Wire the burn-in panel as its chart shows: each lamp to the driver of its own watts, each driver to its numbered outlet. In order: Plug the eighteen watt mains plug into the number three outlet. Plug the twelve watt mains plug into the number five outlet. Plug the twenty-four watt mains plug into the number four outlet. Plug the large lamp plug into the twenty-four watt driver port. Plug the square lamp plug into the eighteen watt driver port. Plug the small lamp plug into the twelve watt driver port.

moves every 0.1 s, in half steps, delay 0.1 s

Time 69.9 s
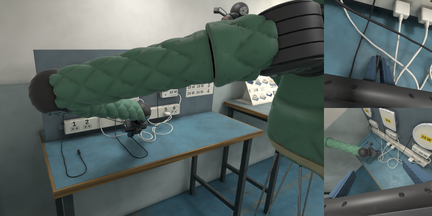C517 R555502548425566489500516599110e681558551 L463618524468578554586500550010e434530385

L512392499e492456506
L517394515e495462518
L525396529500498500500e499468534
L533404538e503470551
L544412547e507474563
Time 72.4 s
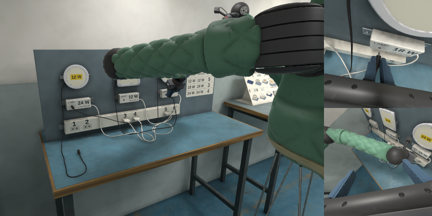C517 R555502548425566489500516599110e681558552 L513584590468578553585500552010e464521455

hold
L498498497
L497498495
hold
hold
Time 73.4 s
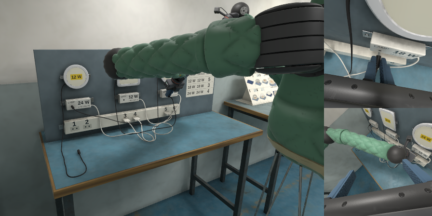C517 R555502548425566489500516599110e681558552 L511584592468578553585500552010e464521456

L487496513
L485496517
L487496516
hold
L494498502
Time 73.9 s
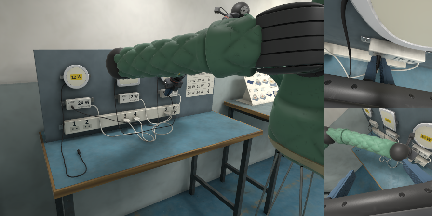C517 R556502548425566489500516599110e681558551 L510584594468579552585501552010e465521457

L499498496
L498498494
hold
hold
L499496496500498500524
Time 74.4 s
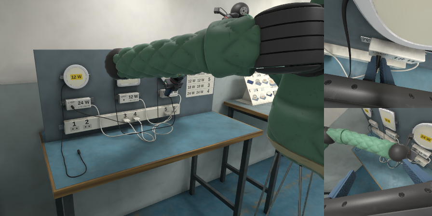C517 R555502549425566489500516599110e681558552 L510584594468578553586500552010e465522456

hold
L499496496500500500500
hold
L502494492
L508478468
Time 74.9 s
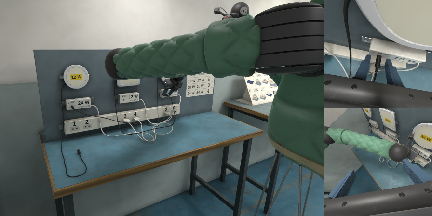C517 R555502548425566489500516599110e681558552 L510584594467578553585500552034e464522456

L513460441e478484479
L510462416e466486460
L502474400500502500500e459496446
L486492394500502500500e453504435
L471502397e452502429
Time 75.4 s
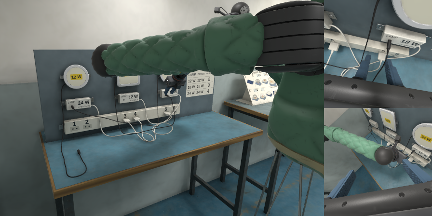C517 R555502548425566489500516599110e681558551 L511577572468578554586500551034e453518442

L453510406500502500500
L440514412
L431516416e458506413
L427514421500500500500e461504410
L425514425503502501500e464504408
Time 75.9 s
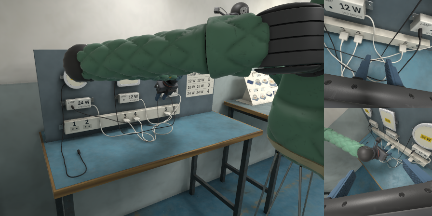C517 R555502548425566489500516599110e681558551 L495581549468578555586500550034e440518417

L423518426e468500410
L422518432e474500416
L420518431e478500414
L418518432500502500500e481500411
L417518435e485498418
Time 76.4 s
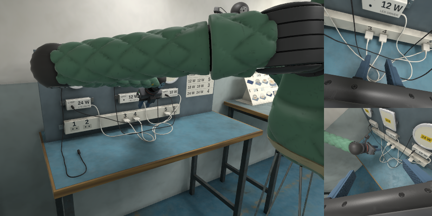C517 R555502548425566489500516599110e681558551 L474587530469577556587500549034e432517390

L417516435e488496419
L419518437501502502500e492494424
L419520437
L422520439
L419520437
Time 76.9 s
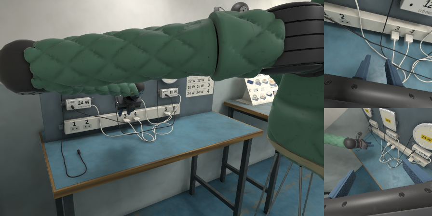C517 R555502548425566489500516599110e681558551 L451593513469576557588500548034e430515366

L421522440501502502500e501492441
L419524441e502492443
L422524442e504494449
L421528440500502500500e506498455
L421530440e506498455
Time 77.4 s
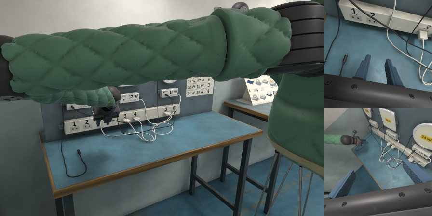C517 R555502548425566489500516599110e681558551 L428600497470576558588500547034e432513347

L423534443e505498468
L425534447501502502500e504500478
L436534456e503502486
L450532466
L472516480
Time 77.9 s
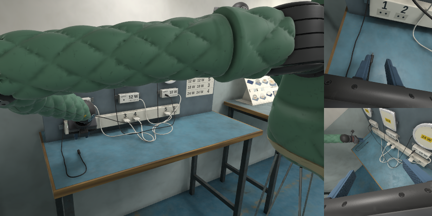C517 R555502548426566489500516599110e681558551 L409610484470575559589500545034e433512338

hold
hold
hold
hold
hold
hold
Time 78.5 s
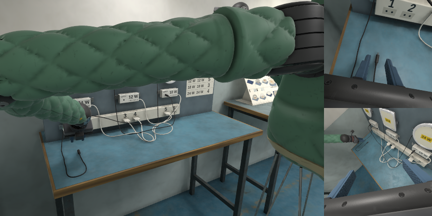C517 R555502548426566489500516599110e681558551 L408611483470575558589500545034e433512337

L506496501
hold
L504496499
hold
hold
L495526518503500501488
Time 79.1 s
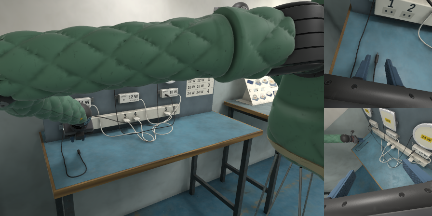C517 R555502548426566489500516599110e681558551 L408611483470575558589500545034e433512338

L489556534
L493566529
L499556513
L504540502e498518533
L503528498e499516530
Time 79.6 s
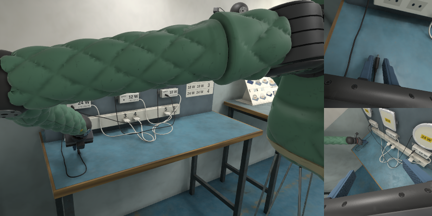C517 R555502548426566489500516599110e681558551 L406627489470575559589500545022e432520347

L504512499
hold
hold
L502496499500500500478
hold
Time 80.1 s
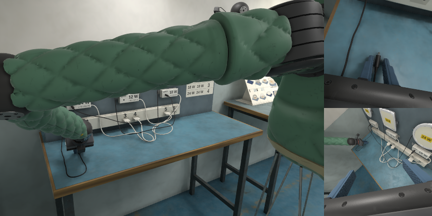C517 R555502548426566489500516599110e681558551 L406629489470575559589500545022e433521348

hold
hold
hold
hold
L503490501
L503456501
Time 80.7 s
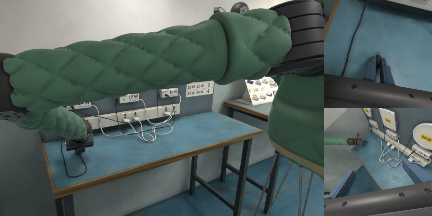C517 R555502548426566489500516599110e681558551 L406628489470575559589500545010e433521348

L506418501
L509396503500498500500e496462491
L513388508
L518386516500498500500
L523390523500496500500
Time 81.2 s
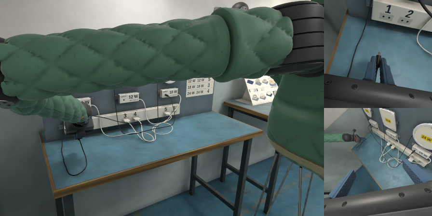C517 R555502548425566489500516599110e681558551 L408605490469575559589500546010e432511341

L531400532e494478523
L541406542500498500500
L551418555500496500500
L563432564
L573450569500498500500e490496584
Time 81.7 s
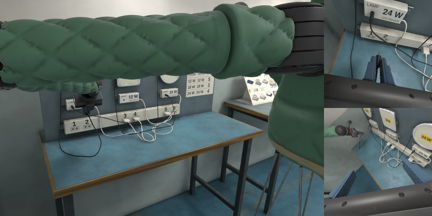C517 R555502548426566489500516599110e681558551 L418580502467575558587500549010e431507349

L578464573500498500500
L584480574500498500500
L584494571500498500500e499514605
L587502574500498500500e502516610
L581508573e506518609
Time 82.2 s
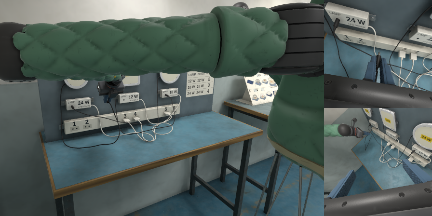C517 R555502548426566489500516599110e681558551 L439575522466575557586500551010e430508372

L578518580501498502500e512522618
L568522582e517528614
L547528584e521526609
L522532579500500500500
L500518568
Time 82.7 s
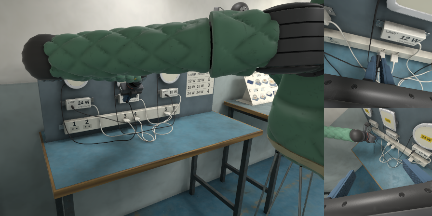C517 R555502548426566489500516599110e681558551 L455582545466575557586500552010e434513398

L485502546
L487496523
hold
hold
hold
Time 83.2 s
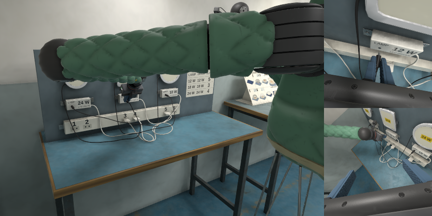C517 R555502548425566489500516599110e681558551 L453584553466575557586500552010e435515403

L502496499
hold
hold
hold
hold
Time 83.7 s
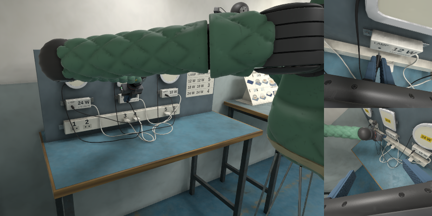C517 R555502548425566489500516599110e681558551 L453584554466575557586500552010e435515404

hold
L496498505
L492500513
L491500516497500499500
L491498516
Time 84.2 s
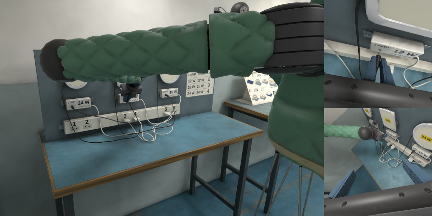C517 R555502548425566489500516599110e681558551 L452584555466575557585500552011e436515405

L491496516e510498532
L488496518
L488496518
hold
L497496502
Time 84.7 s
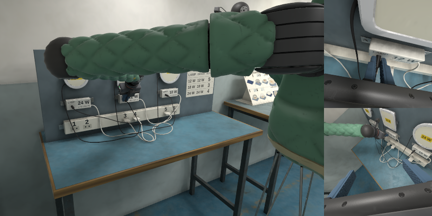C517 R555502548425566489500516599110e681558551 L450584558467577555586500552011e436514408

L502496496
L503496493
hold
hold
L502496496500500500523
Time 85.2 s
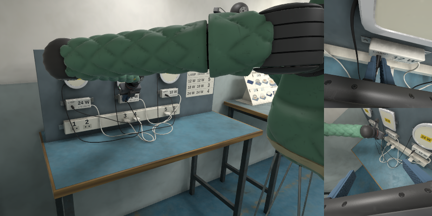C517 R555502548426566489500516599110e681558551 L450584558466575556586500552011e436514407

hold
hold
hold
hold
hold
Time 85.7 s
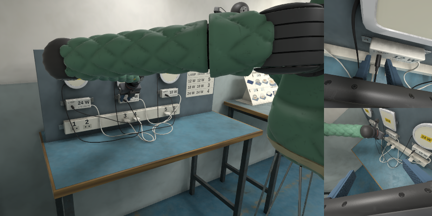C517 R555502548425566489500516599110e681558551 L450584557466575556586500552034e436514407

L505492497500500500510
L518474476
L529452454500500500522
L538438435e488478465
L545438428500500500527e487476460
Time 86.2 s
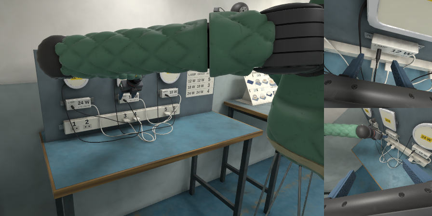C517 R555502548425566489500516599110e681558551 L455576549466575556585500552066e434510400

L548442424e489480459
L547442427500500500523e491482462
L541450436e494486470
L535464448e497486481
L520476469e499492496
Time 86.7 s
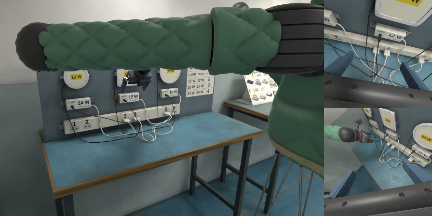C517 R555502548425566489500516599110e681558551 L466563531466575557586500552110e431505387

hold
hold
hold
hold
hold
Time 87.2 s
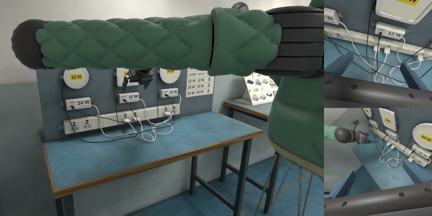C517 R555502548426566489500516599110e680558552 L467562530466575556585500552110e431504386

hold
hold
hold
hold
hold
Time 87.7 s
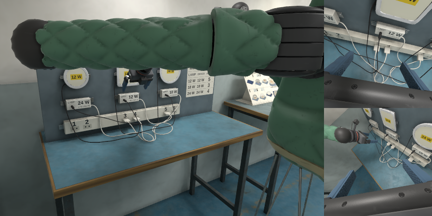C517 R555502548426566489500516599110e680558552 L467562530466575556585500552110e431504386

hold
hold
hold
hold
hold
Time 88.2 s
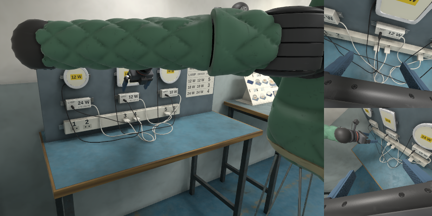C517 R555502548426566489500516599110e680558552 L467562530466575556586500552110e431504386

done
